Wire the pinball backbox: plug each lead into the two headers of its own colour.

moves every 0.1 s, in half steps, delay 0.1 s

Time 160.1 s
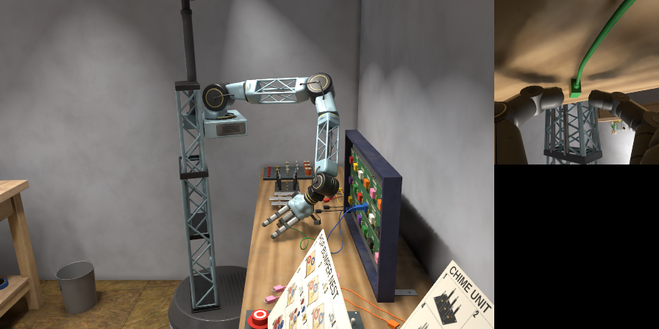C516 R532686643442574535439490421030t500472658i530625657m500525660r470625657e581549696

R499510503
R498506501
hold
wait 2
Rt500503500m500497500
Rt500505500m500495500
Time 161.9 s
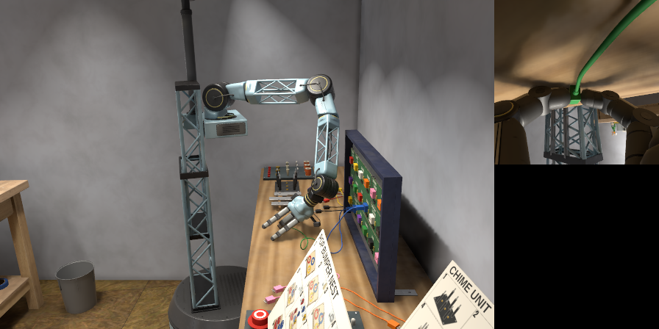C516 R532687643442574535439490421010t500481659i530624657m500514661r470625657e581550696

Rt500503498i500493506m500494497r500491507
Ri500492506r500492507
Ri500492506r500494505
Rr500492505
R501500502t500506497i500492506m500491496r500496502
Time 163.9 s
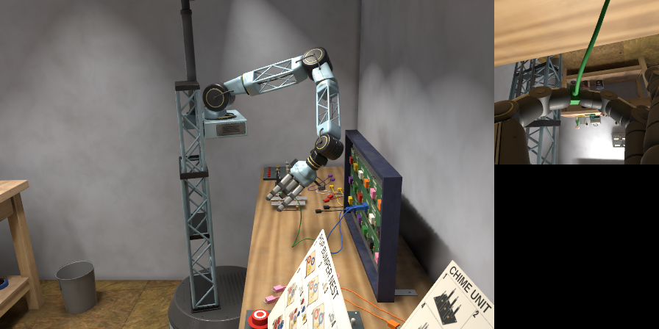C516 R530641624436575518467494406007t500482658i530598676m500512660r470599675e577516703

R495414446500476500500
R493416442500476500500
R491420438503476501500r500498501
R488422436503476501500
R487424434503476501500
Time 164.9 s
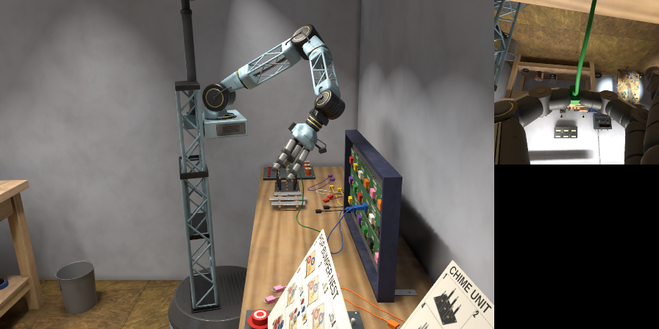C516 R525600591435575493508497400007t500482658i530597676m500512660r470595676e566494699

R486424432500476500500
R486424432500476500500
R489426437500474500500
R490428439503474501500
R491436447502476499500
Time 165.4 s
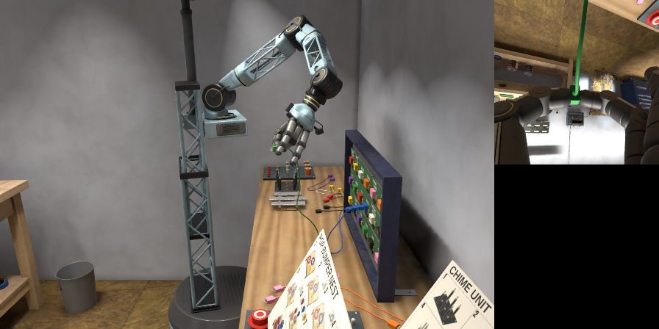C516 R522580574438576480530499404007t500482658i530597676m500512660r470595676e557484695

R492444456500476500500
R496452465500478500500
R498460470501478502500
R499470477501482502500
R497482484
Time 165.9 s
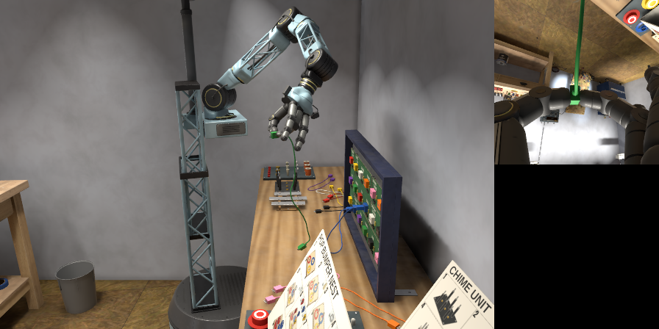C516 R521568563442576469548501412007t500482658i530597676m500512660r470595676e550477694

R500490494500496500500
hold
R500498500
hold
hold
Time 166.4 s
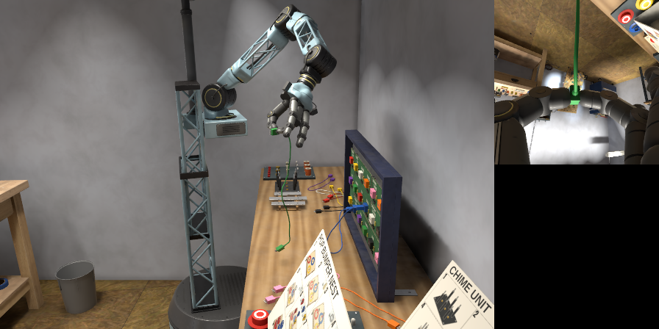C516 R521566562443576468551501414007t500482658i530597676m500512660r470595676e550477694

hold
hold
hold
hold
hold
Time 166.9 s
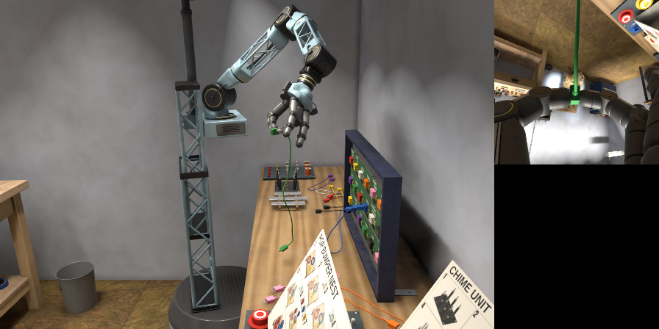C516 R521566562443576468551501414007t500482658i530597676m500512660r470595676e550477694

hold
hold
hold
hold
R500500504497498499500
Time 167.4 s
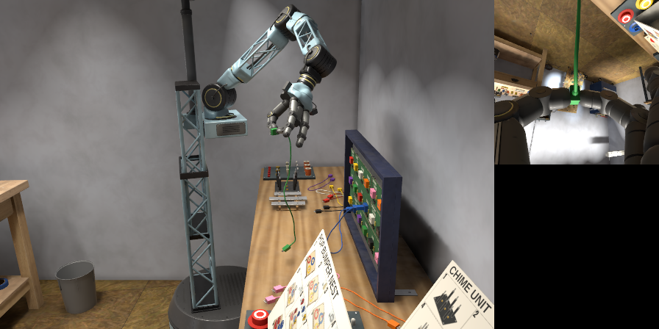C516 R521566562443576468551501414007t500482658i530597676m500512660r470595676e550477694

R499504507
R499520509497500499500t500510494m500485492
R499540507
R496556510
R490560517
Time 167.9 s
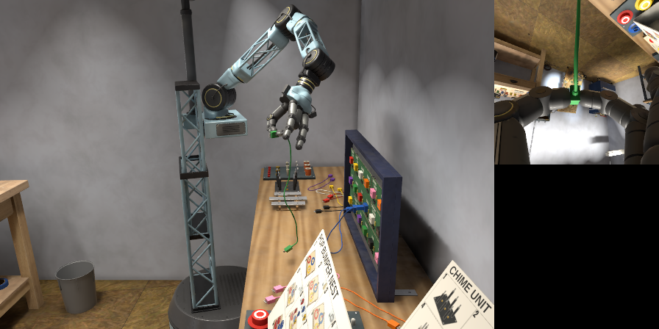C516 R521571563444576466551499414007t500482658i530597676m500512660r470595676e552478695

R483562527
R482564529
R483566531
R483564531
R486562534499496498500
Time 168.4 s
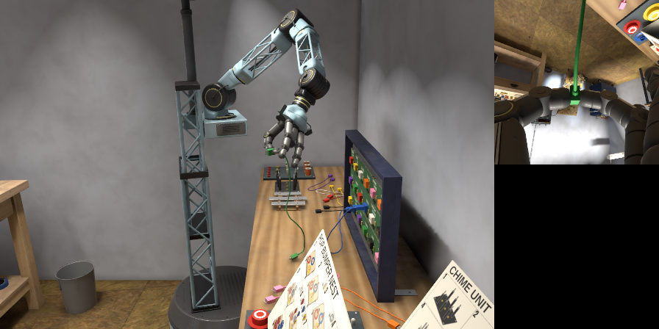C516 R517588570444575466551499414007t500482658i530597676m500512660r470595676e556482696

R494558537496488495500
R511552547492476486500
R523544555489466479500
R532538560488458472500
R536536561487452469500
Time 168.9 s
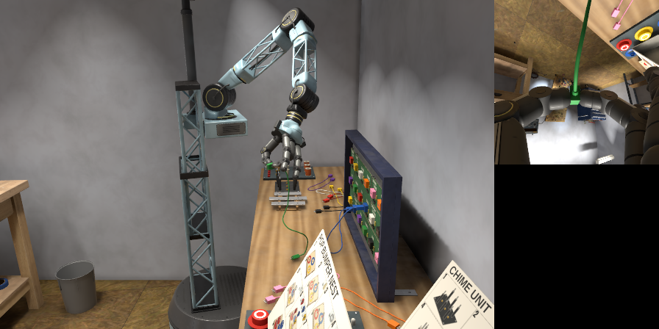C516 R519602581459578452565488425007t500482658i530597676m500512660r470595676e553474705

R542538563488450466500
R542538563492450466500
R543534560494450466500e403440450
R542534558496450465500e417462437
R543536560498450464500e436484430
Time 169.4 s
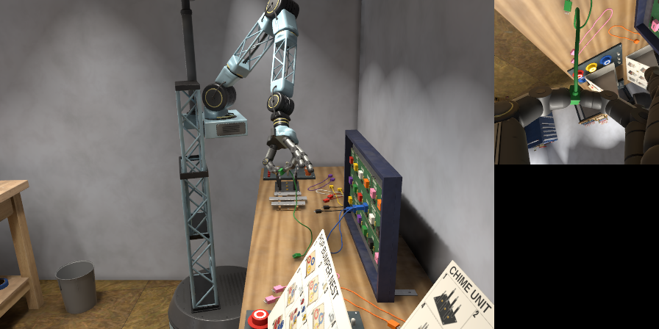C516 R531611596506578438583462460007t500482658i530597676m500512660r470595676e535460701

R543538560500450465500e448502418
R543538560502450464500e456520406
R543538560504448464500e465536396
R543540560508446462500e470552389
R543540560510446463500e476566386
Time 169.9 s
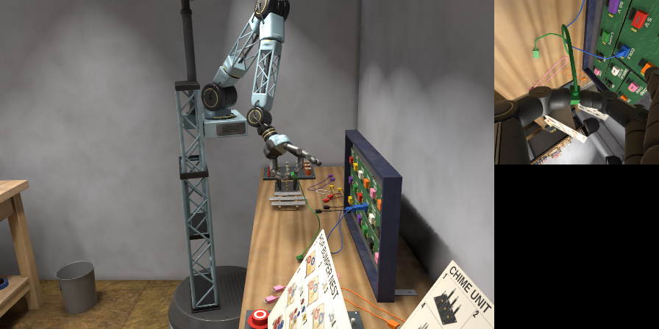C516 R543620612553569450578437496007t500482658i530597676m500512660r470595676e527466679

R543540560513448464500
R542540558513448464500
R543540551516446465500
R543538540516446465500
R545534524518448466500
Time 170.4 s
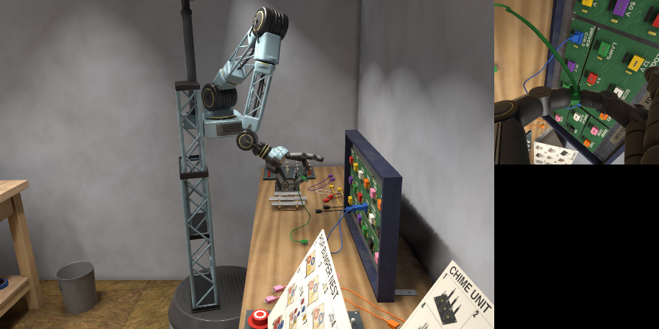C516 R555629628585551489552417518007t500482658i530597676m500512660r470595676e524486655

R545530509522448469500
R548528499522448471500e488602429
R549528492523448473500e485604435
R548528491524448475500
R548526491527450476500
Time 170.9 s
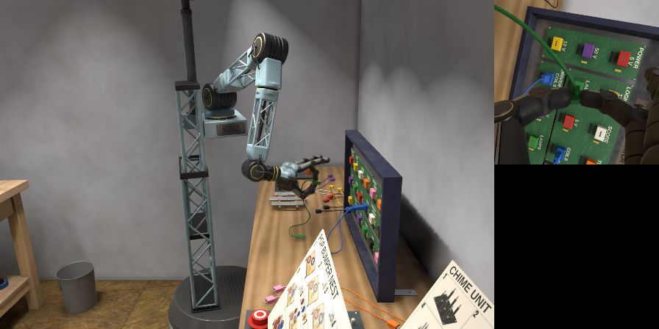C516 R568636631590525536520403517007t500482658i530597676m500512660r470595676e522511639

R548524495526454478500
R546522496525458481500e486606462
R533514497518468486500e473580466
R517508495511482491500e469550474
R506504500505494496500e486524488
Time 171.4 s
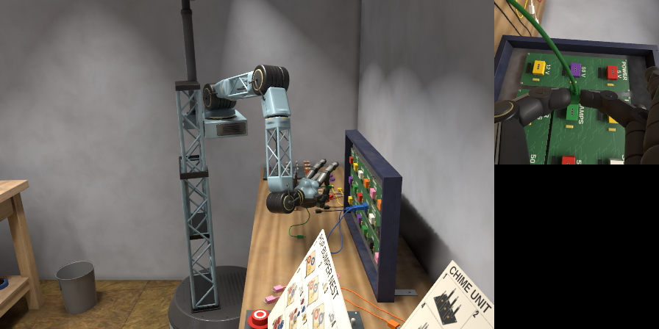C516 R578640630572501569501400501007t500482658i530597676m500512660r470595676e519535630

R503500503502498499500
hold
R500500500500502500500
hold
R500500500t500511494m500484492
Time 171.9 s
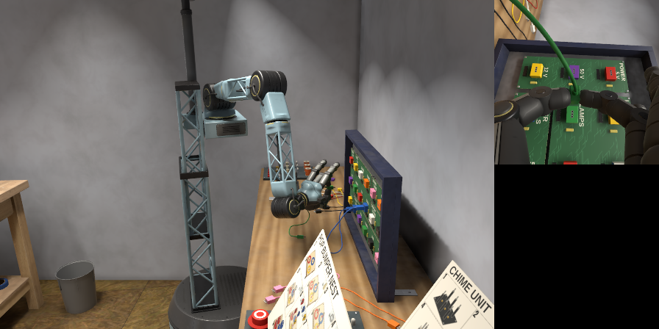C516 R578640631571499570500400499007t500482658i530597676m500512660r470595676e519536630

Rt500517489i500501499m500474484r500502498
Rt500523484m500467475r500502499
Ri500500499m500467475r500501499
Rt500524484i500498501m500466475r500499500
Ri500497501r500498501
hold
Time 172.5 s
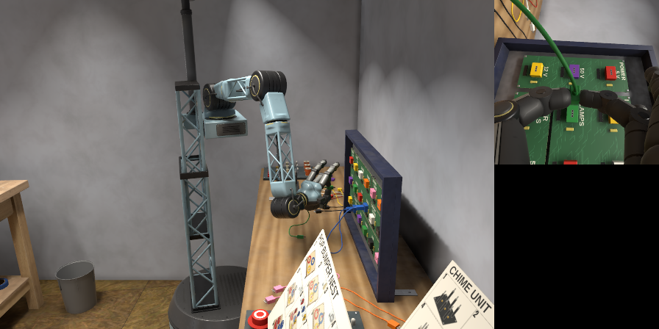C516 R578640631572499570500400499006t500482658i530596676m500512660r470595676e519536630

Ri500503498r500504498
Ri500518490r500518490
Ri500522487m500465474r500522487
Ri500521486r500521486
Ri500516488r500517487
Ri500511491
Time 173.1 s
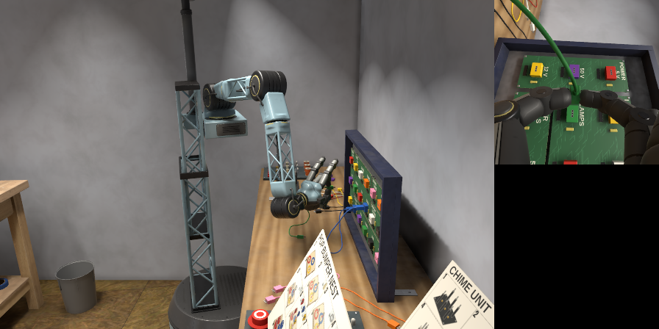C516 R578640631572499570500400499006t500482658i530617663m500512660r470618663e519536630

hold
hold
hold
hold
R506500500
R515502500501500502500
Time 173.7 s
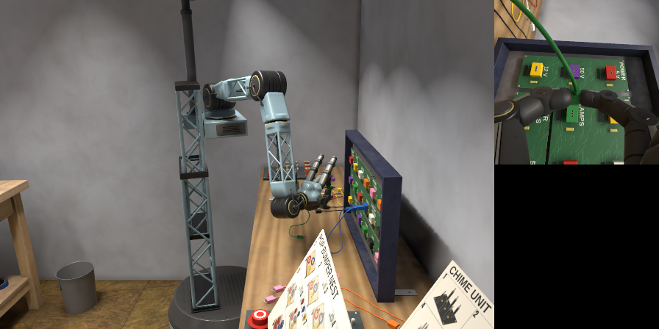C516 R578640631572499570500400499006t500482658i530626656m500512660r470626656e519536630

R528502499
R535502500502502504500
R539500501502502506500
R538500502502502506500
R533500501
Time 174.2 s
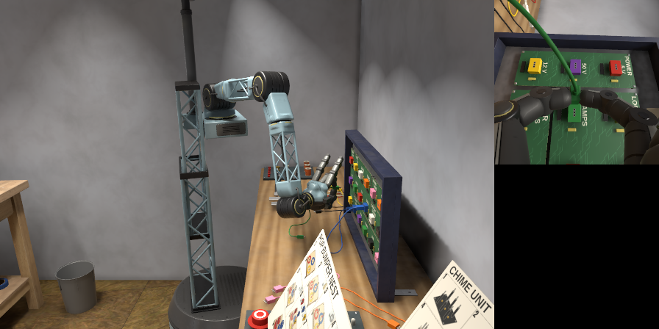C516 R586641630572500569503400498006t500482658i530626656m500512660r470626656e523536632

R522502501501502502500
R512500502
hold
hold
R500500500
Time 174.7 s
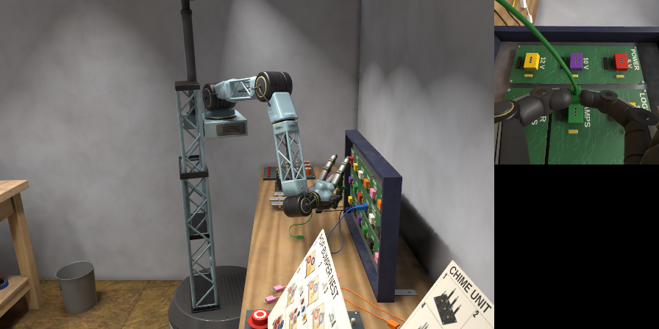C516 R590641631573501569504400497006t500482658i530626656m500512660r470626656e524537633

R501500497
R508500484
R514500470502498499500
R515500474
R512500488
R513500499500500496500
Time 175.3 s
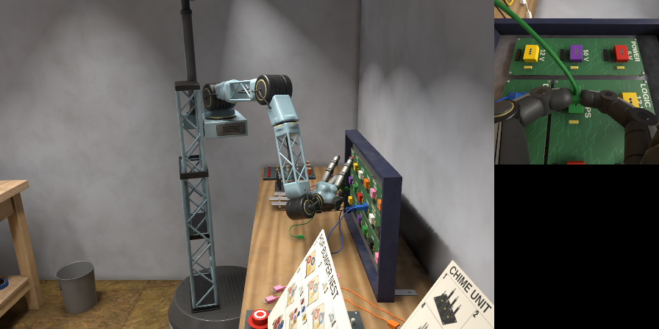C516 R593641626572500570504400497006t500482658i530626656m500512660r470626656e524540632

R513502501500502494500e496514495
R513502499500502496500e496512495
R510500498e499506498
R509498501e502504499
R509498501
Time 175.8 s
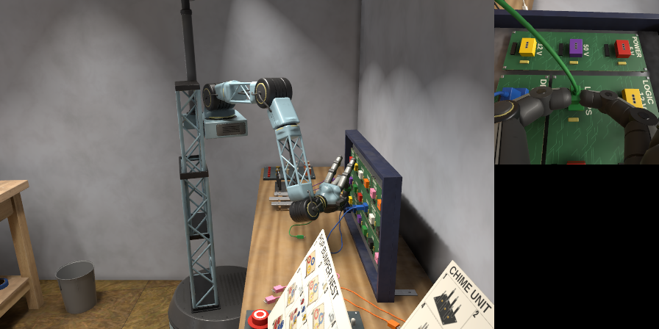C516 R596641626572498569501400496006t500482658i530626656m500512660r470626656e524543632

R511498500499500498500
R514500503
R517498504
R520498502
R523498503
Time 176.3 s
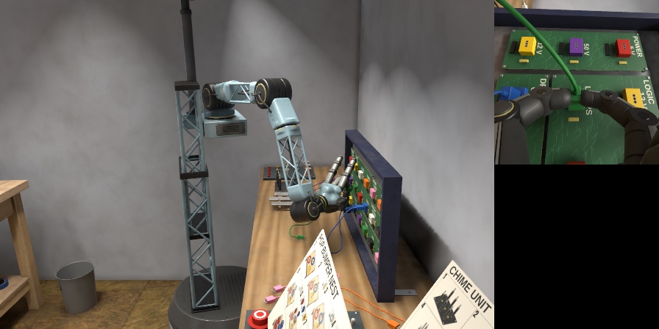C516 R596641626572498569500400497006t500482658i530626656m500512660r470626656e524543632

R526498504
R526500506
R518498506
R512498503
Rr500498501
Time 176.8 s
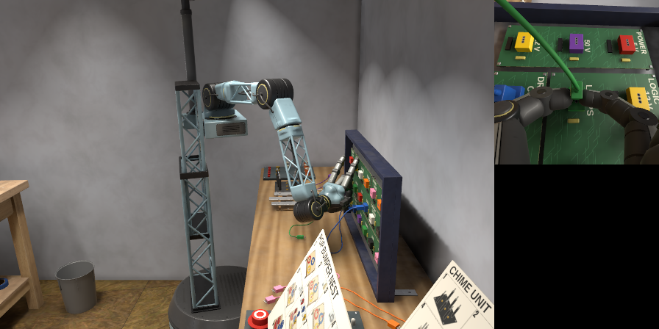C516 R599641626572497569500400497006t500483657i530626656m500512660r470627655e525544632

Rr500500499
hold
Rr500499501
R501500502r500499502
R489500500500500500500r500496505
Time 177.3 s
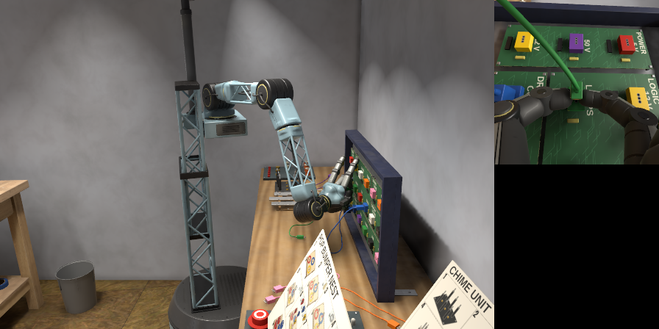C516 R599641626572497569499400497006t500483657i530626656m500512660r470627655e525544632

R478500500r500499501
R470500502
R468500502
R473500503r500504496
R483498501
